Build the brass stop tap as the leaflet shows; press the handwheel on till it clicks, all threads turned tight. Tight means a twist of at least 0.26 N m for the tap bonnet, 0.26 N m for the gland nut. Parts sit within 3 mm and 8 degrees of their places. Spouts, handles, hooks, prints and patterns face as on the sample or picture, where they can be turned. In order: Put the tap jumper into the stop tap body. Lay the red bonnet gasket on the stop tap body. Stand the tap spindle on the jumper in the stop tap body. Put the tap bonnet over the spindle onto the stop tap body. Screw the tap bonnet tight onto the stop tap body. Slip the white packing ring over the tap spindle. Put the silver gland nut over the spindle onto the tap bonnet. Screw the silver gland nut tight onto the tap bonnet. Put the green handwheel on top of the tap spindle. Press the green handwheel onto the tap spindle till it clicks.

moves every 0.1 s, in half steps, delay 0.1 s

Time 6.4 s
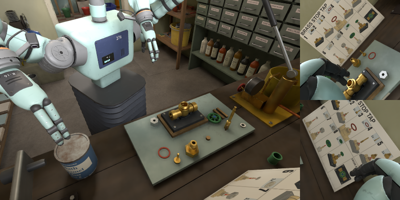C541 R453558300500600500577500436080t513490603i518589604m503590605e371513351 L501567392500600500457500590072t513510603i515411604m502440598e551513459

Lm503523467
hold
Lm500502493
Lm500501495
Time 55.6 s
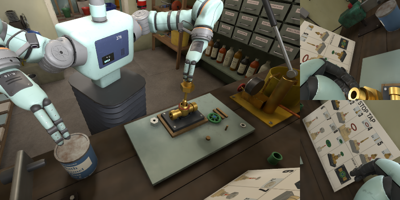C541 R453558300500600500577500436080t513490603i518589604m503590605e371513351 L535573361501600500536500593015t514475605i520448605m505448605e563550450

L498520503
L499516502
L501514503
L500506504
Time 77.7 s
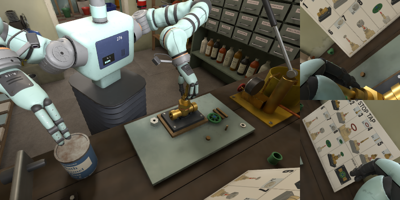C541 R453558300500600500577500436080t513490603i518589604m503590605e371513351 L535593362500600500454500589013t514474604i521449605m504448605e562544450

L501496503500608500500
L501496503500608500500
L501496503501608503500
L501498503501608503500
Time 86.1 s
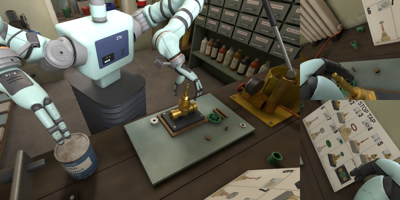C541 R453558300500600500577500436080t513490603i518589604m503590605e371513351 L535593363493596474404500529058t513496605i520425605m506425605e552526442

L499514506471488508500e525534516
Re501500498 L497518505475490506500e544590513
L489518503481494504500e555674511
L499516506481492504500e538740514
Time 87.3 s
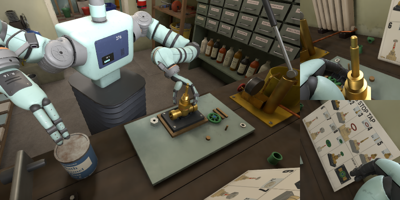C541 R453558300500600500577500436080t513490603i518589604m503590605e371513351 L535602363493576436401500510058t513496605i520425605m506425605e558590451

hold
hold
hold
Lt500495500i500504500m500505500e496508500
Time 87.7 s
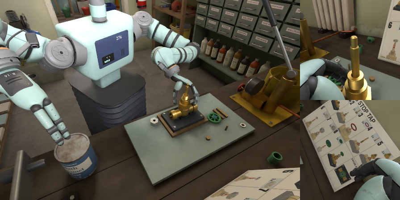C541 R453558300500600500577500436080t513490603i518589604m503590605e371513351 L535602363493577436401500510058t513496605i520425605m506425605e558590451

L502498501e493516500
L501498503500502500500i500504500m500505500e493518500
Lt500496500i500504500m500505500e493518503
L499498502500502500500t500496500i500505500m500505500e492516502
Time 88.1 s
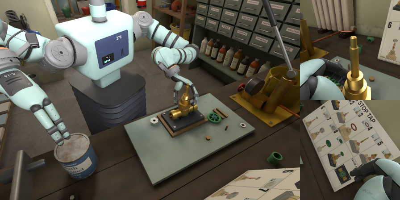C541 R453558300500600500577500436080t513490603i518589604m503590605e371513351 L535602363493577436401500511049t513492605i520429605m506431605e556593451

L499498502498504499500t500496500i500505500m500505500e492516502
Lt500496500i500505500m500505500e493518503
L501496503500504500500t500496500i500505500m500501500e495514504
L501496503500514500500t499500500i500501500
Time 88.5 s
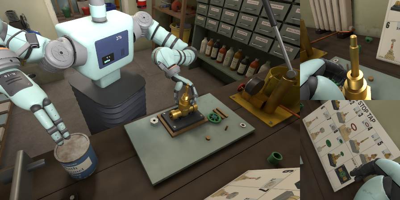C541 R453558300500600500577500436080t513490603i518589604m503590605e371513351 L535603363492576436401500513041t513488605i520435606m506435606e555597452

L501496503500524500500t501485498i499507499m499508498
L501496503500530500500t502470492i499514497m499515495
L502496501500532500500t503461485i499521495m499519493
L502496501500532500500
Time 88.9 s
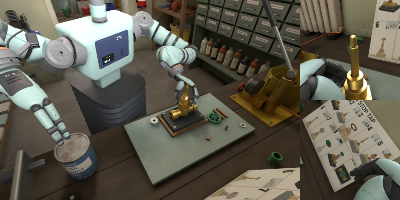C541 R453558300500600500577500436080t513490603i518589604m503590605e371513351 L536603363480577439405500531037t515486605i519435605m505437605e558594458

L502496501499530502500t500460484i499522494m500518494
L499496502499520502500
L497494501t496459483
hold
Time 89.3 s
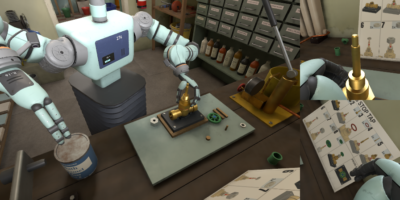C541 R453558300500600500577500436080t513490603i518589604m503590605e371513351 L536603363472577442411501545037t520487605i519436605m504439604e559593462

hold
Lt495468490i500516497m501512497
Lt497489498i500506499m500504499
Lt500501500i500499500m500499500
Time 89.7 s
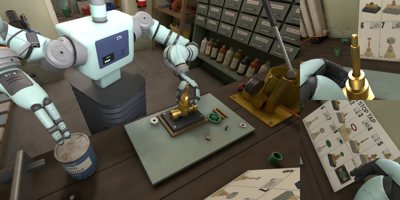C541 R453558300500600500577500436080t513490603i518589604m503590605e371513351 L536603363472577442410501544038t519488605i518435605m504439604e559593462

Lt500501500i500499500
Lt500501500i501498500m500498500
Lt500501499i501498500m500497500
Lt499505499i501495500m500494500
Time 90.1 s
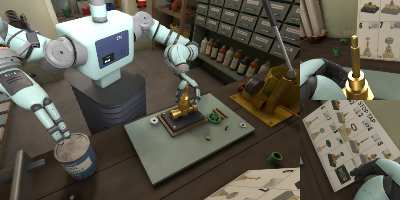C541 R453558300500600500577500436080t513490603i518589604m503590605e371513351 L536602363470577443411500546043t519490605i518432605m504436604e560593462

Lt497509499i501489500m501486501
Lt495507500i501488500
Lt495503500i501495500m501494501
Li501502500m501500500
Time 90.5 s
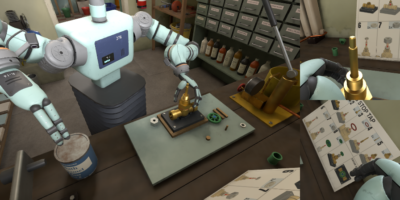C541 R453558300500600500577500436080t513490603i518589604m503590605e371513351 L536602363470577443412500547063t515497604i520421605m504424605e560593462

Lt498499500i500504500
Li500503500
Lt499499500
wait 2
L499490502504500498500
L499478502508500495500
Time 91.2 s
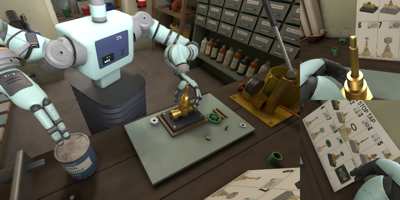C541 R453558300500600500577500436080t513490603i518589604m503590605e371513351 L536602363470577444412500547059t513496604i520425605m505425605e560592462

L497462501514500492500
L497448501522500488500
L497438498528500485500
L497434498530500483500
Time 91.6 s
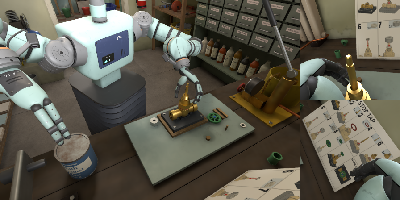C541 R453558300500600500577500436080t513490603i518589604m503590605e371513351 L536594363476586455412500547059t513496604i520425605m505425605e562579452

L496432500528500485500
L496432500530500486500
L497436498528500485500
L497444498525500487500
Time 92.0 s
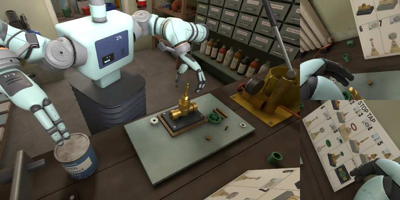C541 R453558300500600500577500436080t513490603i518589604m503590605e371513351 L535580362487596476412500547059t513496604i520425605m505425605e560557442

L497458501518500490500
L498472503510500495500
L500486504506500499500
hold
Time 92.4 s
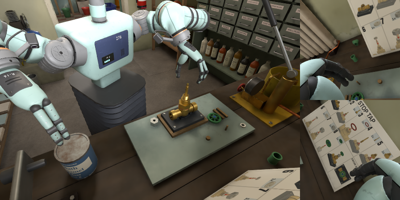C541 R453558300500600500577500436080t513490603i518589604m503590605e371513351 L535572362493599487411500546059t513496604i520425605m505425605e558548439

hold
hold
hold
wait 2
L500500504
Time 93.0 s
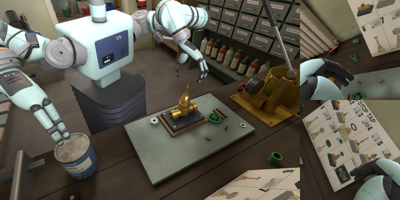C541 R453558300500600500577500436080t513490603i518589604m503590605e371513351 L535573362493599488411500546059t513496604i520425605m505425605e558548439

hold
hold
L499496502
hold
Li500499500m500501500
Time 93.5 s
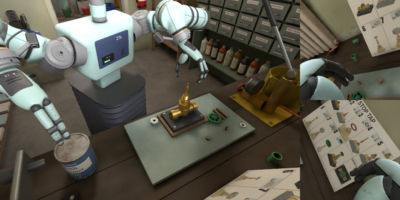C541 R453558300500600500577500436080t513490603i518589604m503590605e371513351 L535573362493599488411500546059t513496604i520425605m505425605e557548439

Lt500503501i498496501m499510498
Lt500508500i496491500m499526486
Lt500512499i494488499m500535467
Lt500511498i495491498m501526463
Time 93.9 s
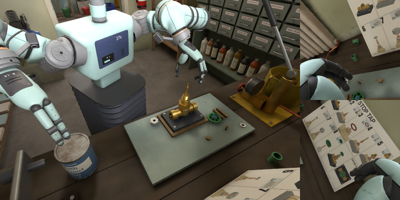C541 R453558300500600500577500436080t513490603i518589604m503590605e371513351 L535573362493599488411500546057t513503605i516416605m504451590e557548439

Lm501512473
hold
Lm500501495
hold
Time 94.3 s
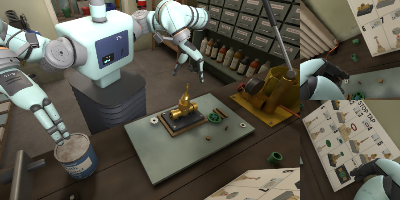C541 R453558300500600500577500436080t513490603i518589604m503590605e371513351 L535573362493599488411500546059t513510603i513415605m505463563e557548439

Lm500500499
L502498504t500492501i499504500
L512498503501504498500t500488497i499509494
L526498500501506498500t500485491i500510490
L545502495501510498500t500487487i500508488
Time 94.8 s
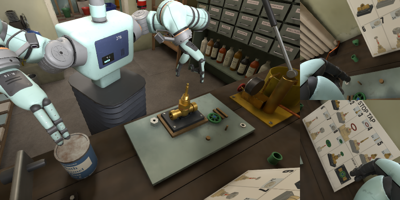C541 R453558300500600500577500436080t513490603i518589604m503590605e371513351 L538573362494599489413500549041t513498601i512426602m505463562e558550440

L565510491501516498500t500489490i500508490
L580526489504522498500t501490494i501510494e510572514
L588542487502524497500t500497500i501503499
L585558489503524495500t500501499i500501499
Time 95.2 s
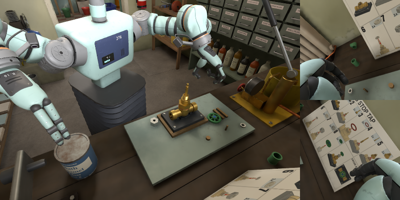C541 R453558300500600500577500436080t513490603i518589604m503590605e371513351 L555579359493599492421499562025t514486591i513435592m505463562e560564443

L577570490503524495500t500498499i501503499
L573574489503524495500t501488497i502513495m500500498
L572574491501524494500t501480494i503520491m500500497
L572576491501524494500t500501500i499499501m500500501
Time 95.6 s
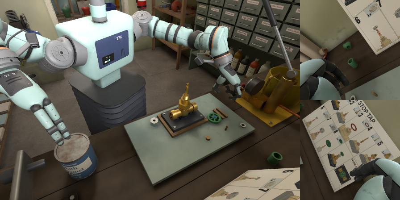C541 R453558300500600500577500436080t513490603i518589604m503590605e371513351 L572595356495600497434499575010t514477589i515446588m505463561e560576446

L573576489500524496500t500506502m500500502
L570574490500524496500m500500502
L567570490501524494500i499495501
L559558492501520494500
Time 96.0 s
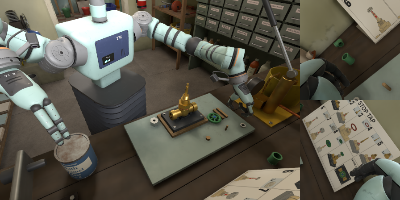C541 R453558300500600500577500436080t513490603i518589604m503590605e371513351 L588612354498600500449499586020t514483591i514438592m505463562e558582444

L544546494500514496500
L528530496499510497500
L515514498
L506504501498502499500
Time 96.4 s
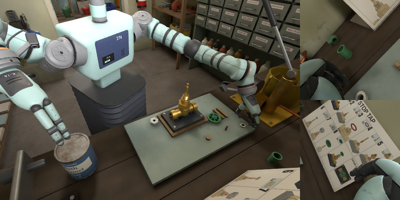C541 R453558300500600500577500436080t513490603i518589604m503590605e371513352 L595620352500600500456499590020t514483591i514437592m505463562e555582440

L501498503
hold
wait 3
L499494502
hold
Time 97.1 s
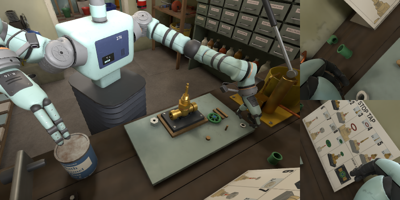C541 R453558300500600500577500436080t513490603i518589604m503590605e371513352 L596621352500600500456500590020t514483591i514437592m505463562e555582440

hold
L498504503
L498510503
L501514503
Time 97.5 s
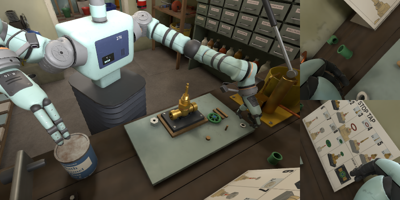C541 R453558300500600500577500436080t513490603i518589604m503590605e371513352 L595621352500600500456500590020t514483591i514437592m505463562e555583440

L501514503
L498514503
L498514503
L498512503
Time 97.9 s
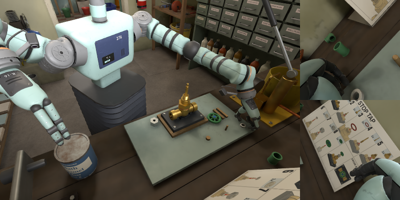C541 R453558300500600500577500436080t513490603i518589604m503590605e371513352 L595625352500600500456500590020t514483591i514437592m505463562e554584439

L500510504
hold
hold
Lt500497500i500503501
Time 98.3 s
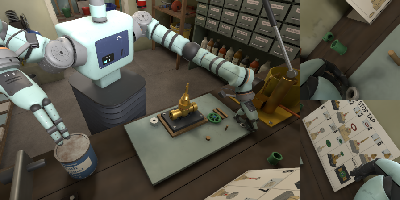C541 R453558300500600500577500436080t513490603i518589604m503590605e371513351 L595627352500600500456500590020t514483591i514437591m505463562e554585439

Lt500495500i500505501
hold
L500502504i501505500
Li501505500
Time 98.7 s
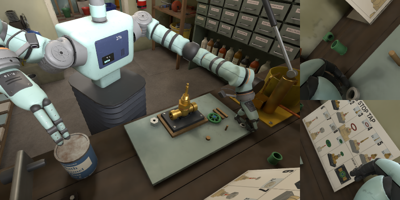C541 R453558300500600500577500436080t513490603i518589604m503590605e371513351 L596627352500600499456501590015t514479591i514440592m505463562e554585439

Li501505500
Lt500498500i500505500
Li500505500
Lt501497500
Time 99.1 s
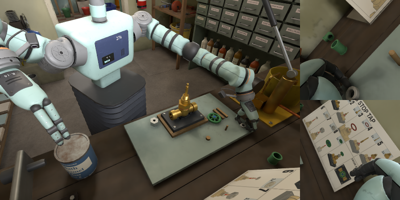C541 R453558300500600500577500436080t513490603i518589604m503590605e371513351 L596627352500600499456500590011t514477591i514444591m505463562e554585439

Lt501497500i501505501
Lt501497500
Lt500501499i500501499m500500499
Lm500500498
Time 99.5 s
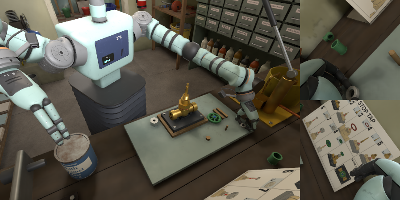C541 R453558300500600500577500436080t513490603i518589604m503590605e371513351 L596627352500600499456500590008t515476591i515447592m505463562e554585439

hold
Lt500499500i500502500m500500498
hold
hold
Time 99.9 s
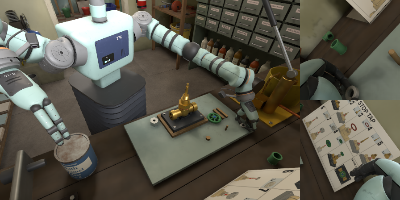C541 R453558300500600500577500436080t513490603i518589604m503590605e371513351 L596627352500600500456500590009t514476590i515447591m505463560e554585439

L498494503t500498500
L498488503t500496499i501505499m500500498
L498482503t500495498i501505498m500500497
L497474505
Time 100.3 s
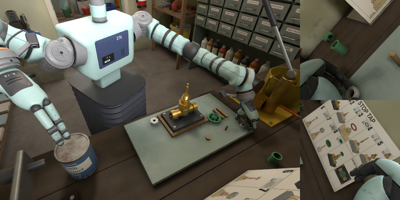C541 R453558300500600500577500436080t513490603i518589604m503590605e371513351 L595625352500600500456500590008t514476590i515448591m505463558e554584439

L484464507t501495498i501505498m500500497
L471454508
L458446511m500500498
L448440512500498500500m500500498
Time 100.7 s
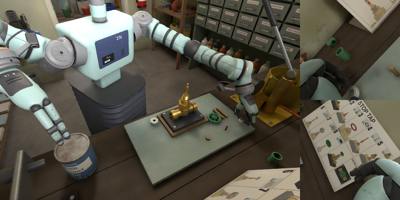C541 R453558300500600500577500436080t513490603i518589604m503590605e371513352 L590616353500600500456500590008t515475590i515447591m505463555e557583443

L443438512
L443436512
L442436513m500499499
L442436513502498501500
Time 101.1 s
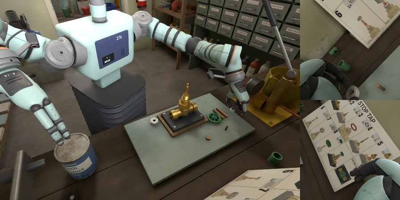C541 R453558300500600500577500436080t513490603i518589604m503590605e371513351 L577603355501600500455501589008t515475590i515447591m505463553e559580447

L441436510
L443436512499498502500
L443438512
L441438510
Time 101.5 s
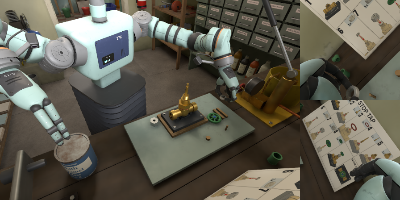C541 R453558300500600500577500436080t513490603i518589604m503590605e371513351 L565590357501600499454501589008t515475590i515447591m505462553e561574447

L440440512502498501500
L437446514
L429458515
L427470515500498500500
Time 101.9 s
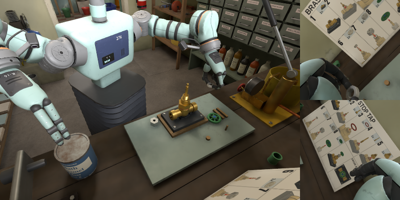C541 R453558300500600500577500436080t513490603i518589604m503590605e371513351 L550579359501600500453501588008t515475590i515447591m505462553e561566445

L429484515
L438496513
L456500510501500503500
L474502507
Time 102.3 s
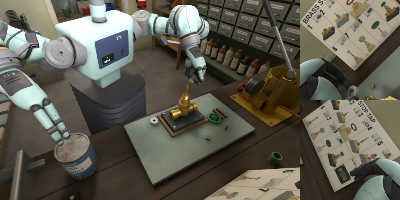C541 R453558300500600500577500436080t513490603i518589604m503590605e371513351 L537577361501600500452500588008t515475590i515447591m505462553e560561443

L488500504
L498498503500500500500
L500496504
hold
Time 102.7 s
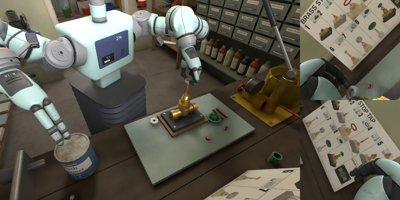C541 R453558300500600500577500436080t513490603i518589604m503590605e371513351 L536578362500600500452500588008t515475590i515447591m505462553e560561442

hold
L501502506497500501500
L501506506496500500500
L501508506
